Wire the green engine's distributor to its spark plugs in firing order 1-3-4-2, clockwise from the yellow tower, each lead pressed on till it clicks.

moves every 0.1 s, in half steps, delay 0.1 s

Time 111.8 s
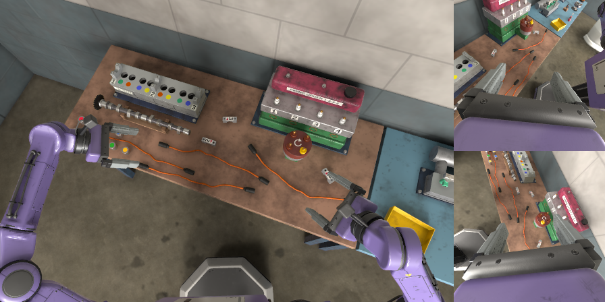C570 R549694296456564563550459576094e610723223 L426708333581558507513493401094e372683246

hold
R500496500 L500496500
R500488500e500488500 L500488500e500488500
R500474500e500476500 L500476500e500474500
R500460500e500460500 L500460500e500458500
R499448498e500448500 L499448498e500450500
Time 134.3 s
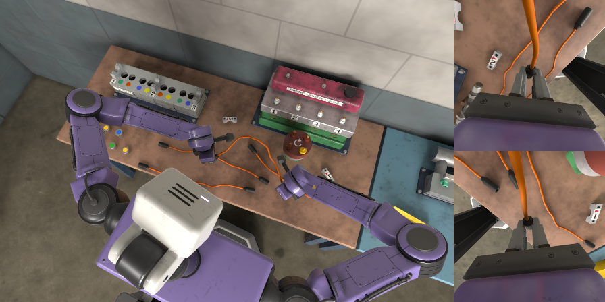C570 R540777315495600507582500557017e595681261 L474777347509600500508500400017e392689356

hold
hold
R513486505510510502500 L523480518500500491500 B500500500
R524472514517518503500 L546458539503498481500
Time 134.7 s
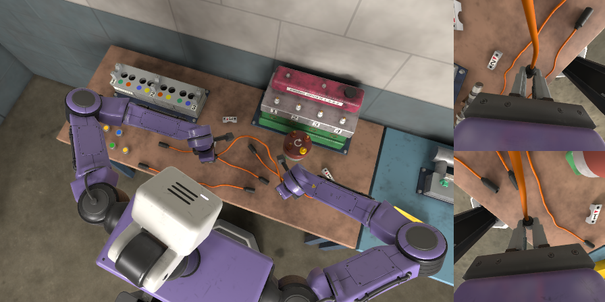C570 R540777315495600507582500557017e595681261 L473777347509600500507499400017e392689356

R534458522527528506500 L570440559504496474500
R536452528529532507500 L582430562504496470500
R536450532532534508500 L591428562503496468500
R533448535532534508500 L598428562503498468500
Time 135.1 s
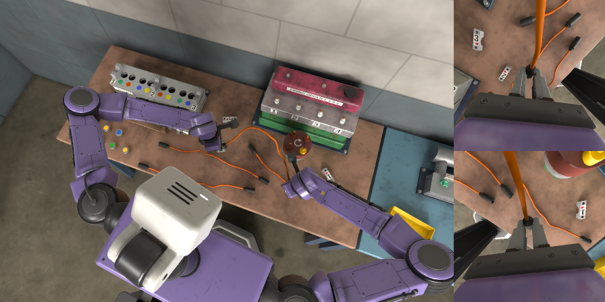C570 R544772318494598519589496545017e598680252 L483769355520598502509500400017e392687356

R530450537531534506500 L601430560505498467500
R526450539531534506500 L605430558505498467500
R525450541531534506500 L608432555505496467500
R524450544531534506500 L611434553503496468500
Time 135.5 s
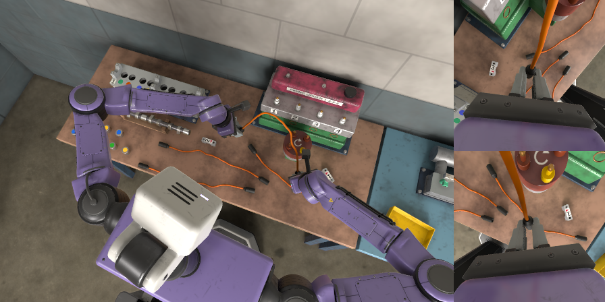C570 R549763324496593538596493526017e600681243 L499757365538593504510500401017e397686358

R523454547531534506500 L613436552504496470500
R523456551531534506500e503504492 L615440552506496469500e560516511
R523462556531534506500e503508501 L614446550506496469500
R524464559531534506500 L614452545505496467500
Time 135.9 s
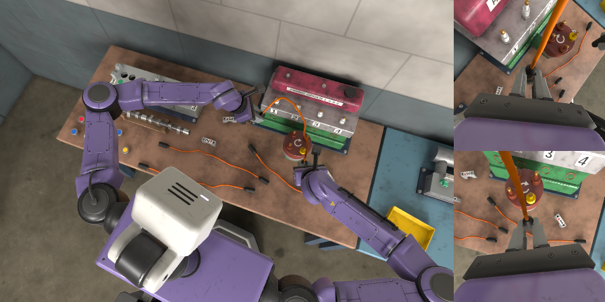C570 R554754333503583555600494503017e600681239 L520745375555583507513500401017e406687360

R522472565531534506500 L610462541504498470500
R520478565528530505500 L602470533505498472500
R515488548520522504500 L571482521503498481500
R507494525 L538492511501498488500
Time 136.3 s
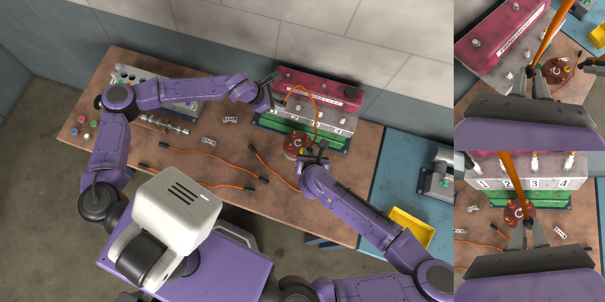C570 R558750343512573567599499483017e600683243 L538739381568573509514500401017e417691361

hold
hold
hold
hold
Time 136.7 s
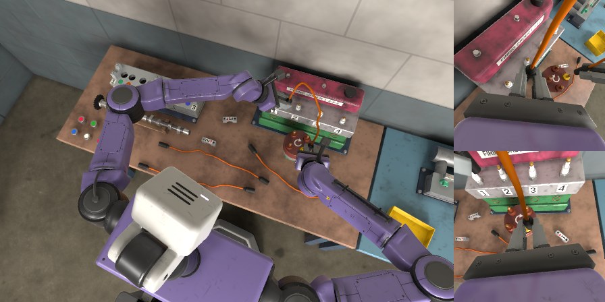C570 R558749345514571569598500480017e600683245 L541738382570570510515500401017e421692360

hold
R506500537 L528504509
R508500571 L554508518
R509506584 L568512520502500499500
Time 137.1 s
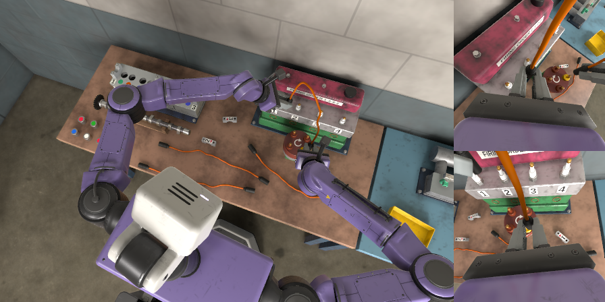C570 R559749348514571569598500480017e600683245 L543738382570571510514500401017e421692360

R510514570 L560518517
R507518541 L537520510
R503518516 L518518501
R501520502 L504520498501500502500
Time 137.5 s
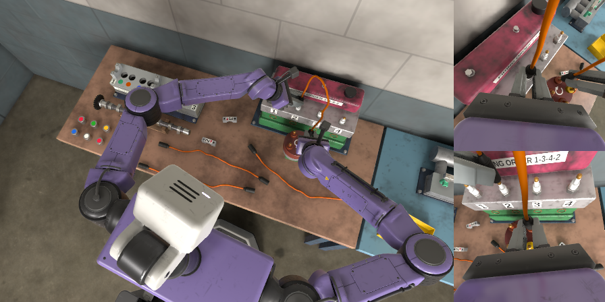C570 R560751358514572568598500480017e598683256 L552741385570571510514500401017e432694359

R499524498 L497526499
R502528499496502502500 L499530503497500503500
R505528502494502501500 L500536504498500505500
R504526498 L502528504
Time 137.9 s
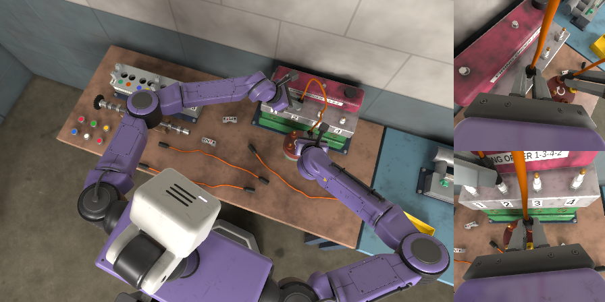C570 R560755359514571569598500480017e597685257 L552745385570571510514500401017e433696358

R504518498 L501522502498498505500
hold
hold
hold
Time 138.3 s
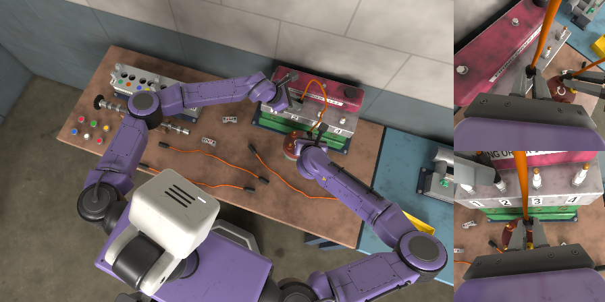C570 R560756359514572568598500480017e597686258 L552745385570571510515500401017e434696358

R505516498 L502528504
R506524499495500502500 L502534504498500505500
R506530499 L502542504497500508500
R507536501493502503500 L502548505
R507540501490502502500 L502554505496500511500
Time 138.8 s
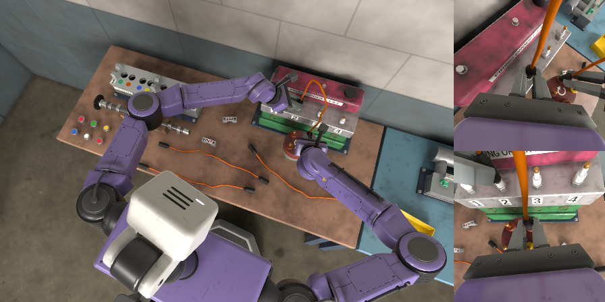C570 R560757359514572568598500480017e597686258 L552746385570571510515500401017e434697358

R510544502 L501558506496500511500
R510546502488502503500 L501560508
R510552502 L501568508495500513500
R511554504
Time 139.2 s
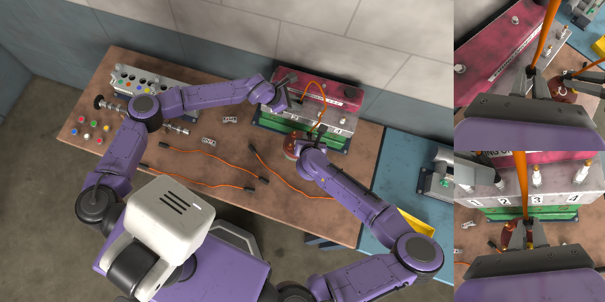C570 R560758359514571569598500480017e596687259 L552747385571570511515500401017e435698357

hold
hold
hold
R508540503487500506500 L502552505495500513500
R505526502491500504500 L502534504495500509500
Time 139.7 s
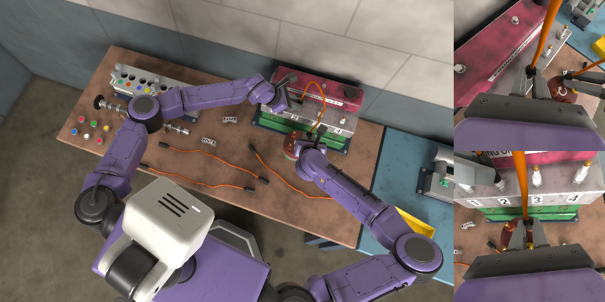C570 R560758359515571569598499479017e596687259 L552747385571570511515500401017e435698357

R503512501495500502500 L501516502498500505500
R500500500498500501500 L499502498499500503500
R500498500 L499498498501500502500
hold
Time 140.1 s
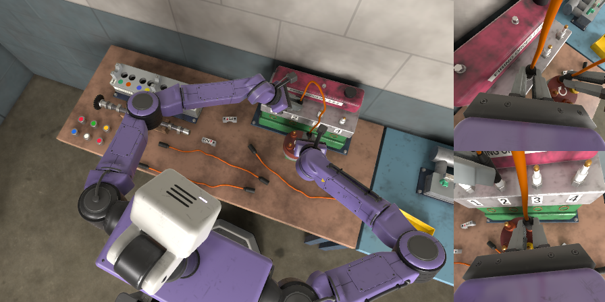C570 R560758359515571569598499480017e597687258 L552747385571570511515500401017e433697358

hold
hold
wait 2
R500498500502500499512 L499498498500500500520
hold
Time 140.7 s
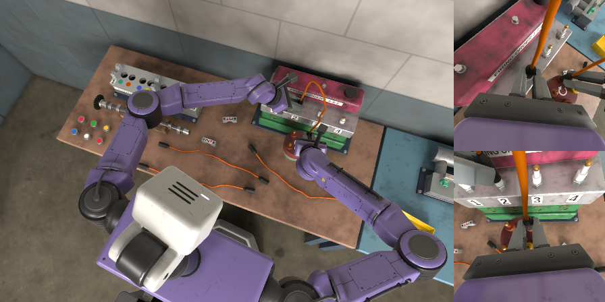C570 R560758359515571568598500480017e597686258 L552747385570570511515501401017e433697358

hold
hold
R498498490493496499500 L487498499501502508500
R493488470482490493500 L466492498505508520500
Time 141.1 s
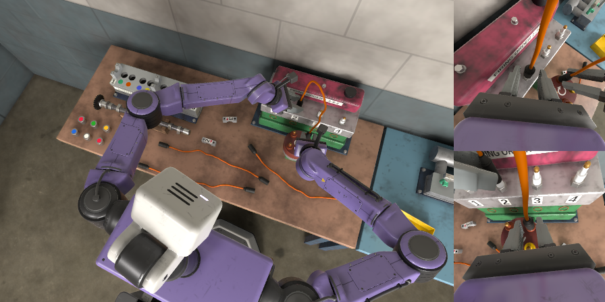C570 R560757359515571569598499480029e597686258 L552746384570570511515501401037e433696358

R488478448471482489500 L442482493507512530500
R482470431465478485500e502454484 L423474489510516537500
R479470424462476484500e500456485 L409474484511516539500
R475474426460476485500 L399478484512516541500
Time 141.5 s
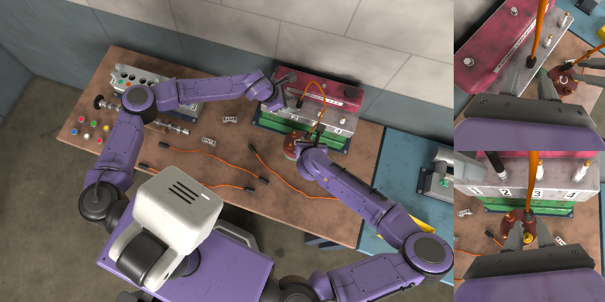C570 R559755352514578561599492488029e597681256 L545744384561579510509506401037e430690359

R473484431460476483500 L391488485512516541500
R470494439460478483500 L382500485510516542500
R466502449460478483500 L373510486510516542500
R465510456460478483500 L366520485509516540500
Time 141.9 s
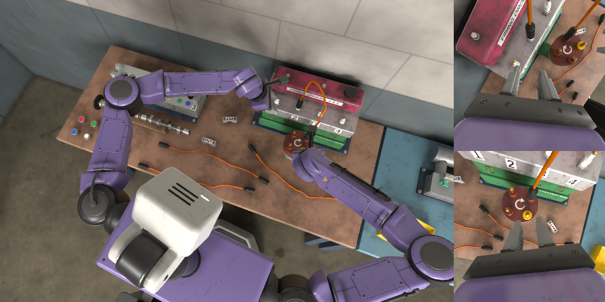C570 R555751341514589544598482504029e597674255 L527741381543590511498514401037e422680360

R462516464460478485500 L362528485509516540500
R462522469460478485500 L359534484509516540500
R460526474462478484500 L359538484510516542500
R461530480462478484500 L360542486510516542500
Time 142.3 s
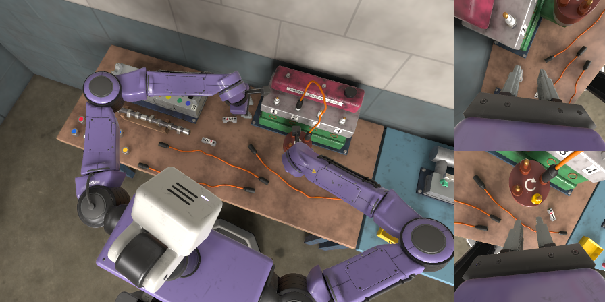C570 R549753335518594528595477519029e592669264 L508744380526596514487517402037e411674359

R460532483463478486500 L362544485509516540500
R461536487463478486500 L363548487511516539500
R462538489465478485500 L365550486511514539500e450494487
R463540490465478485500 L365554486509514540500
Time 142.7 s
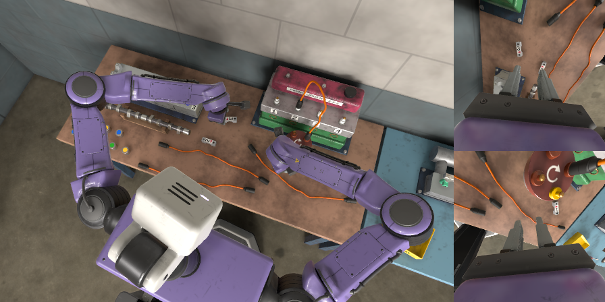C570 R542758331525597507589475538029e584667277 L482752377503598519472519406037e402670357

R462542493465480485500 L367556487509514540500
R463544495463480486500 L367558487509516540500
R463546495463478486500 L370560488509516540500
R464548494463478486500 L372562487509516540500
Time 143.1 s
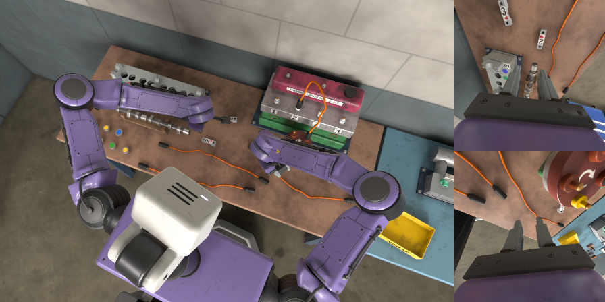C570 R536765330533594490581477554029e572670290 L460761375484595525461517410037e395670355

R465550496463478486500 L377564489509516540500
R468552497462478484500 L381566488509516540500
R469554499462476484500 L390566490510516542500
R473556499462476484500 L397568491512516541500
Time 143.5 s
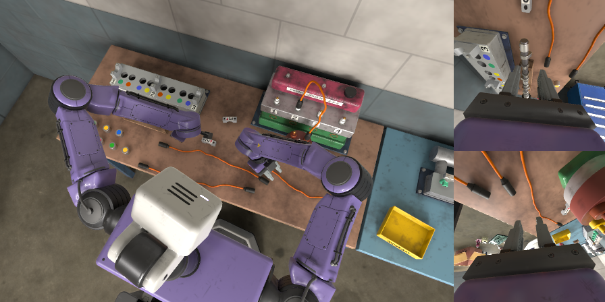C570 R530774329543587475572484568029e558676300 L440771374466588532450512414037e393670355

R478558499461476487500 L410568494512516541500
R482558499461478487500 L423568495511516539500
R486548498469482490500 L444554497508514532500
R491530500482488493500 L469534499505508520500
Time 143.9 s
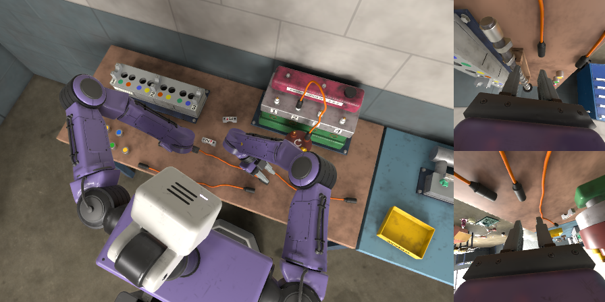C570 R526783329554575463561495579029e542686306 L424783373450576541440504420037e401674358

hold
hold
hold
hold
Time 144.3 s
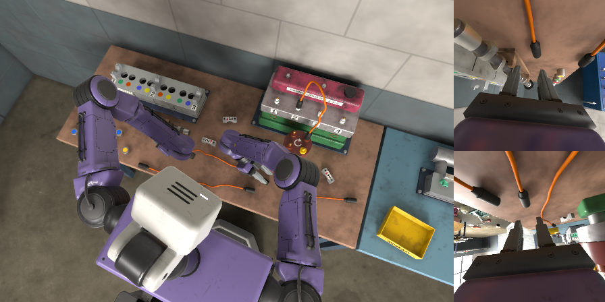C570 R525787329559570460556500583029e535691306 L419787373445571545437500422037e406678359

R496522502502496499500e499524498 L495522494500496500500e499524503
R493544503503494501500e496546495 L491546491498492501500
R493560503501494502500e494564492 L491560489
R496556502e496560491 L496556495
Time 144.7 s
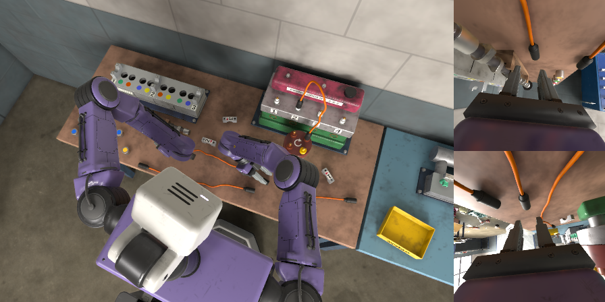C570 R525788329559571461555500583029e535694306 L419788372445571544438500422037e406680360

R498546501500498500500e496554491 L499546498
R500534500e494534492 L502534499
R500520500e494520496 L502520499
R500510500
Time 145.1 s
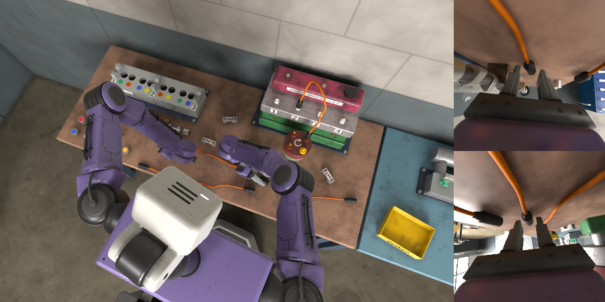C570 R524798330560571462554500584029e534703305 L418798371443570542440499420037e408688360

hold
hold
hold
R500500500500500500471 L499500498500500500463
